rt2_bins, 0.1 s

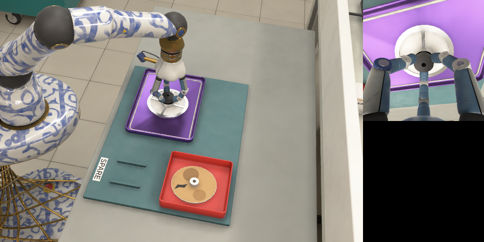R 494 -83 51, -1 0 -100, 90 43 -1, 28, tips 0 -22 145, 20 11 146, -18 11 146. Base. Camera 229 -1126 1057, 20 67 -72, 97 -23 6

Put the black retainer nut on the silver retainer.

0 128 128 128 127 128 87 232 128 128 128 128 128 128 128 128 128 128 128 128
